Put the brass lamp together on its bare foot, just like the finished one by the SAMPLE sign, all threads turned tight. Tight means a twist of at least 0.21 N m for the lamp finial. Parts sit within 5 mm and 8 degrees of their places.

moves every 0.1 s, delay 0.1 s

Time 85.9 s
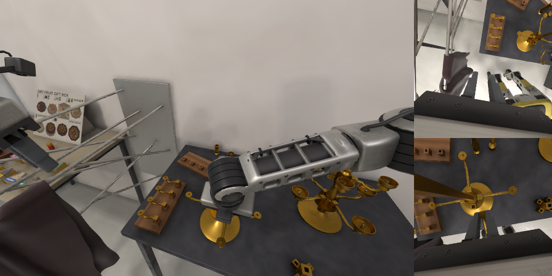C533 R511607318511594531595499469013e573536301 L426552304507598519593500464024e372525250 E501533

R491511512
R496507506
hold
hold
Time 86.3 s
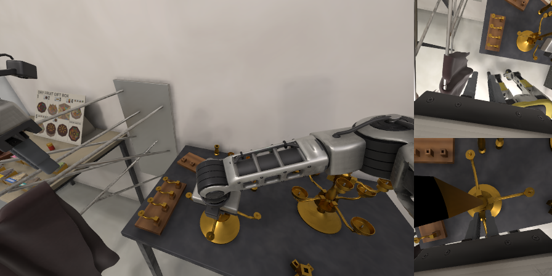C533 R508612322512594531595499468013e570539302 L426552304507598519593500464024e372526250 E501533

R500499500
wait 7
R500501500
R500503501501500499500
R500505501
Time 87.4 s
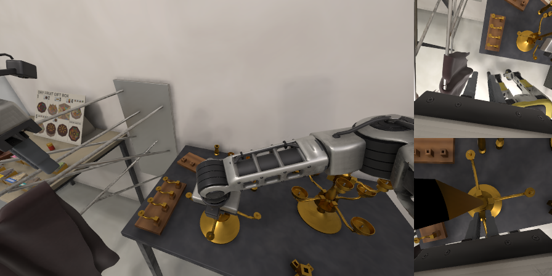C533 R508612322512594531595499468013e570539302 L426552304507598519593500464024e372526250 E501533

R500505500
R501505500501500500500
R501505500
R500506500
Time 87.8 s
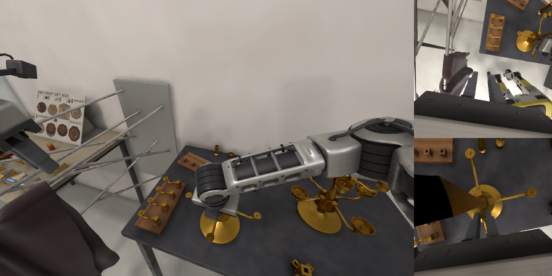C533 R508614322513594533595499468013e569540302 L426552304507598519593500464024e371526250 E501533

R500507500
R500505500
R500505500
R500504500
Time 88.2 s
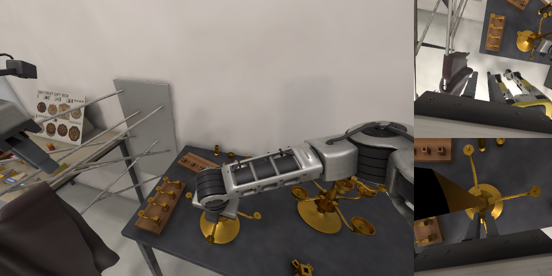C533 R508617322513594533595499468013e569542302 L426552304507598519593500464024e371526250 E501533

hold
hold
R500500500500500500511
hold
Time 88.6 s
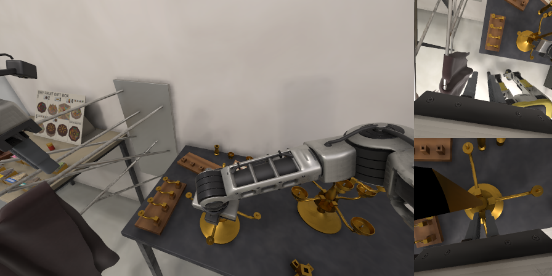C533 R508618322513594533595499468013e569542302 L426552304507598519593500464024e371526250 E501533

hold
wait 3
R502485491500501500500
R505470482500503500540e508481500
R518471473500507500540e515482496
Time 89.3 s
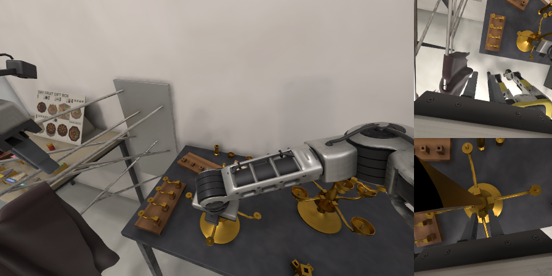C533 R508616321513594533594499467024e570541302 L426552304507598519593500464024e372526250 E501533

R532482468499512500540e525488493
R543495470499516500540
R549505474500518500532
R552510478500520500500
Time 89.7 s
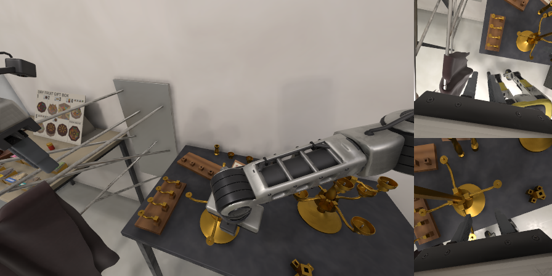C533 R520607309517594530588499452064e580535299 L426552304507598519593500464024e372526250 E501533

R552512480500522500500
R552513480500523500500e539506475
R552513480500523500500e539502471
R551512481500523500500
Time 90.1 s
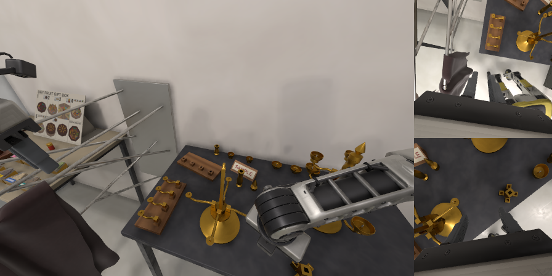C533 R543612299526594524568500427067e598538290 L426552304507598519593500464024e371526250 E501533

R551512480499522500500
R551513480499522500500
R551513481500521499500
R549513481500519499500
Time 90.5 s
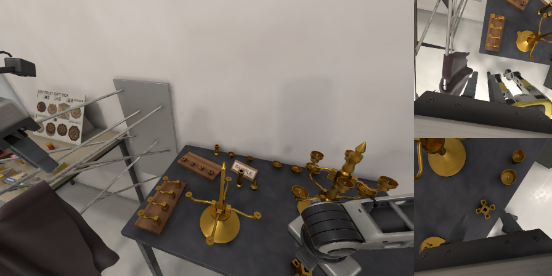C533 R566617291531594513539500408067e615540272 L426552304507598519593500464024e372526250 E501533

R546513482500516500500
R541512485500512500500
R535512487500509500500
R525512491500506499500
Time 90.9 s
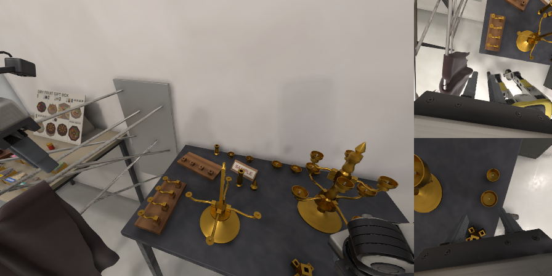C533 R586623283534594505516500401067e626541250 L426552304507598519593500464024e371526250 E501533

R517511494500503499500
R509507497
hold
hold
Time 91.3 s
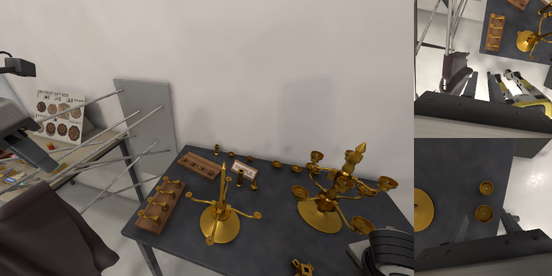C533 R594627280534594503510500400067e627541242 L426552304507598519593500464024e372526250 E501533

hold
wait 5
R500508500
R500517500500500501500
R500520500
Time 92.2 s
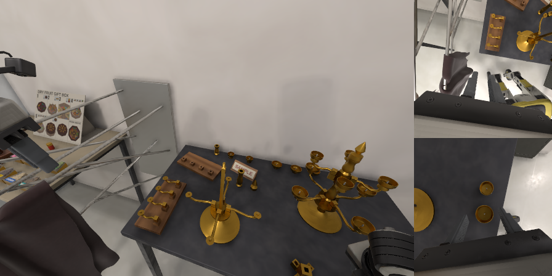C533 R594630280535594503510500400067e627542244 L426552304507598519593500464024e372526250 E501533

R500518500e497509507
R499514500
R500510500
R500505500
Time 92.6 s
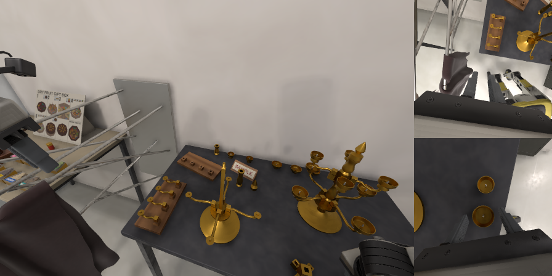C533 R594636280534594503510500400067e626545246 L426552304507598519593500464024e372526250 E501533

R500502500
hold
hold
R500500500501500500487
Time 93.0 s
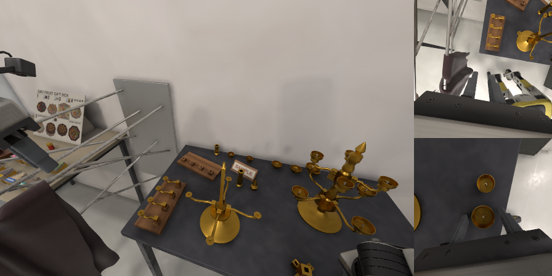C533 R594638280534594503510500400067e626545247 L426552304507598519593500464024e372526250 E501533

hold
hold
hold
R500500500499500500460
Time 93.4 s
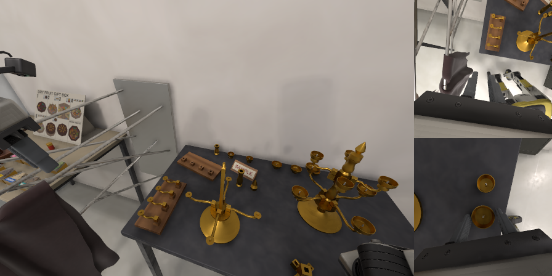C533 R594638280534594504510501400054e626545246 L426552304507598519593500464024e372526250 E501533

R500500500499500500460
R500500500500500500490
R500500500501500500490
R500499500500500500490
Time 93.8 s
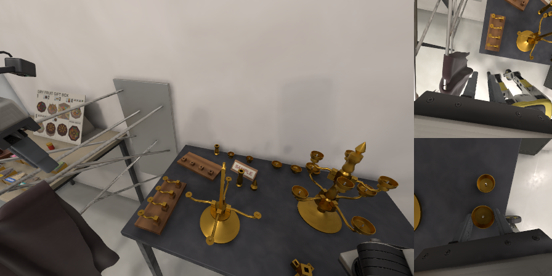C533 R594638280534594504510501400046e626545246 L426552304507598519593500464024e372526250 E501533

R500494500
R500488500
R500481500
R500478500
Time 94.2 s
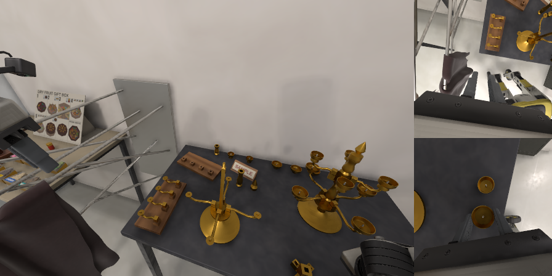C533 R594634280534594503510500400046e627544245 L426552304507598519593500464024e372526250 E501533

R500485500
hold
hold
hold
hold
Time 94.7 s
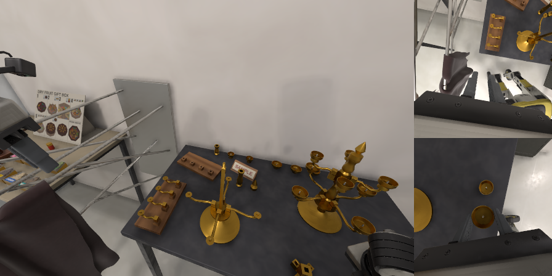C533 R594629280534594503510500400046e627543242 L426552304507598519593500464024e372526250 E501533

R486491503500497500500
R470483507500492500500
R459481511500487500500
R454483512500483500500e485504545
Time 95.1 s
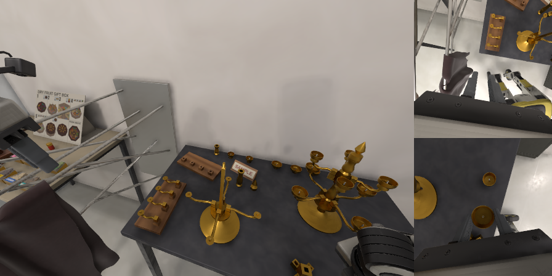C533 R586624282533594506518500402046e626543246 L426552304507598519593500464024e372526250 E501533

R452484512500480500500
R451485513500477500500
R451485513500475500500
R451485513500473500500e467498545
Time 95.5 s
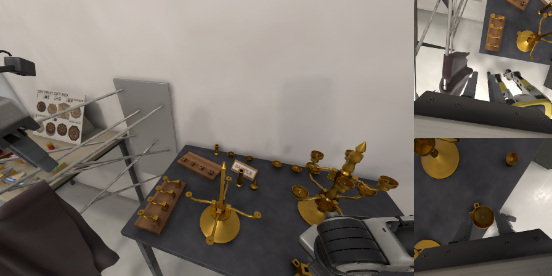C533 R564617287530594517548500412046e618545266 L426551304507598519593500464024e372526250 E501533

R450485512500473500500e465494543
R450485512500473501500
R450485512500473501500
R450485512500473500500
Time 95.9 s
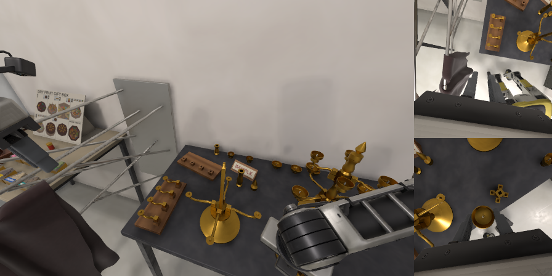C533 R540609293519594528583500444046e599543288 L426551304507598519593500464024e372526250 E501533

R449485512500474500500e462489526
R449485512500476501500e462489521
R452486511501479501500e463489517
R455488510500482501500
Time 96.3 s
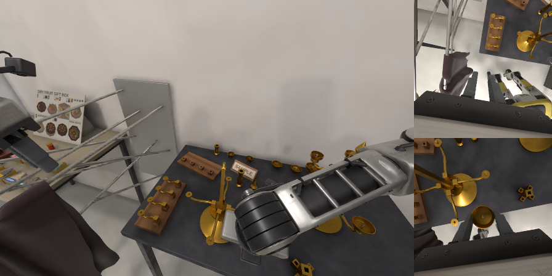C533 R520604298509594533596500473046e586540296 L426552304507598519593500464024e372526250 E501533

R460492509500486500500
R466496508500490500500
R475502506500495501500
R484506504
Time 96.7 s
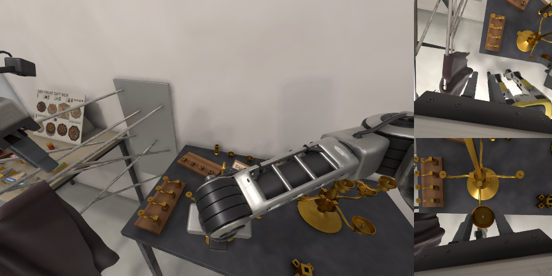C533 R504601302503594534600500492046e572537302 L426551304507598519593500464024e372526250 E501533

R492505502
hold
hold
hold
hold
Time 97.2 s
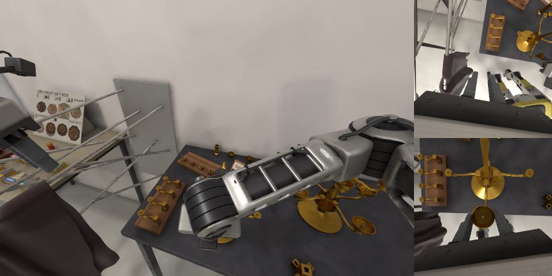C533 R500603302502594534600501492046e568539302 L426551304507598519593500464024e372526250 E501533

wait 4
R500508500
R501514500
R501514500
R500510500
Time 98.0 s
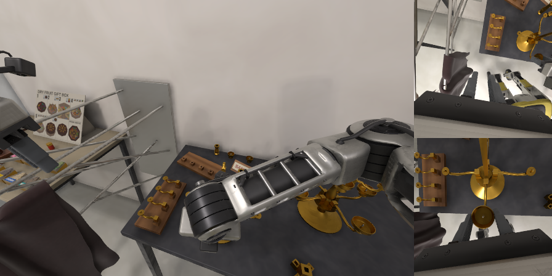C533 R501606302502594534600501492046e568541302 L426551304507598519593500464024e372526250 E501533

R500508499
R500506499
R500505500
R500504501
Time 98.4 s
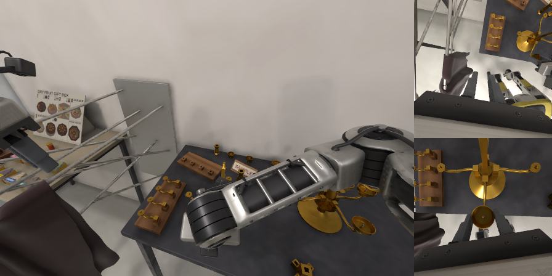C533 R501610302502594534600501492046e568543302 L426551304507598519593500464024e372526250 E501533

R500502500
hold
hold
hold
R500500500500499499513
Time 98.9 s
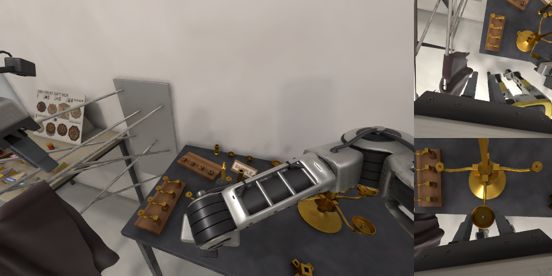C533 R501611302502594534600501492046e568544302 L426551304507598519593500464024e372526250 E501533

hold
R500500500500500500500
hold
hold
hold
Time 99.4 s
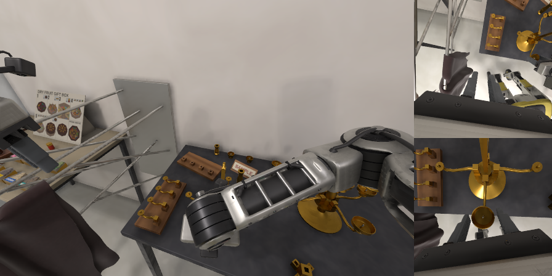C533 R501611302502594534600500493059e568544302 L426551304507598519593500464024e372526250 E501533

R507488507501500500500e508489499
R516476514501499500500e521478497
R525478523503497500500
R533486530506496500500
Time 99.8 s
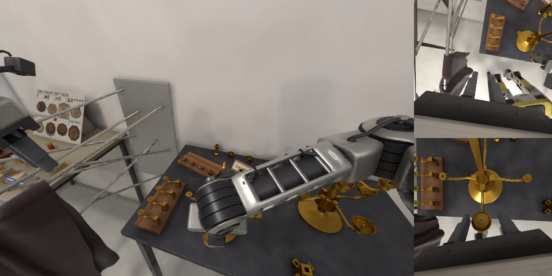C533 R505604307501593536600501494059e572538302 L426551304507598519593500464024e372525250 E501533

R536493535508495500500
R536497536509493499488
R533498539510492499500e535495481
R529498542511492501500e532496480
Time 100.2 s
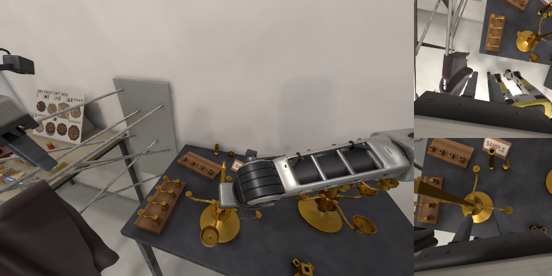C533 R522601324497587548600500505047e593535292 L426551304507598519593500464024e372526250 E501533

R524499545511492501500e525501483
R519499548511491501500e518502487
R514497550512491502500
R510498550512492502500
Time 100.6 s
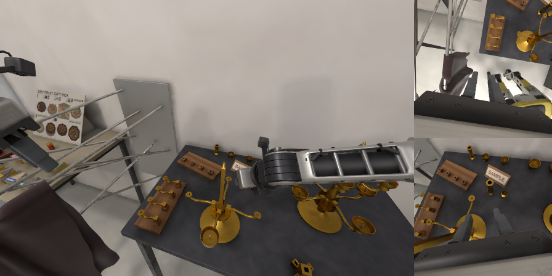C533 R531601342490579560599500517047e601536287 L426552304507598519593500464024e372526250 E501533

R505500550511492502500
R503503550510492503500e494506505
R502509546509493503500
R501516538508494502500
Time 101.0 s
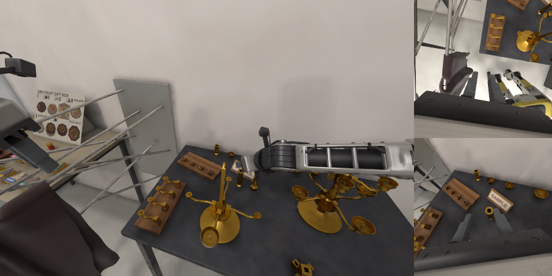C533 R534601364479568570596500529047e601537287 L426551304507598519593500464024e372525250 E501533

R500524522506495502500
R498528508504497502500
R498526501503498502500
R498520499
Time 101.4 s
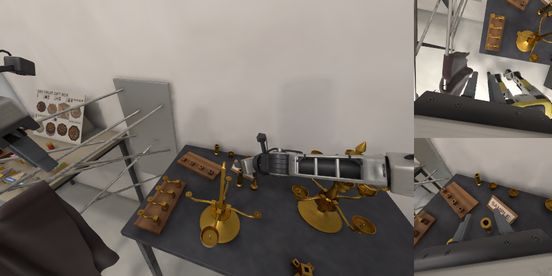C533 R534613373473562574594499535047e598549289 L426551304507598519593500464024e372526250 E501533

R499511499
hold
hold
hold
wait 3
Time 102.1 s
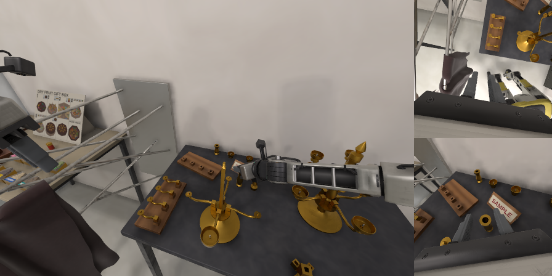C533 R533616372472561574594500535047e597551288 L426551304507598519593500464024e372526250 E501533

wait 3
R501510501
R501520501
R501527500
R501528500e492516500
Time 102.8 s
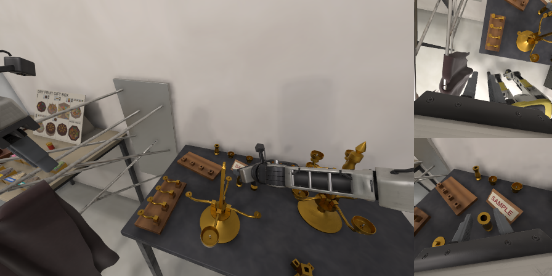C533 R534621373472561574593500535047e596554288 L426551304507598519593500464024e372526250 E501533

R501525500e492514500
R500520500e493513500
R500515500e496511498
R499509500e497507499
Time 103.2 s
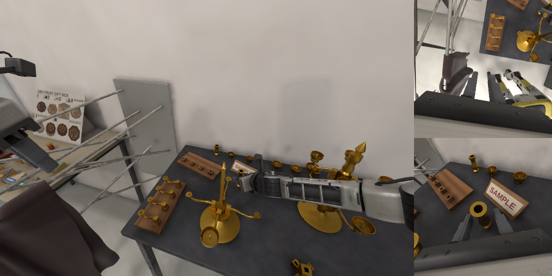C533 R534632373472561574594500535047e593561288 L426552304507598519593500464024e372526250 E501533

Re499503499
R501502500
R501501500
hold
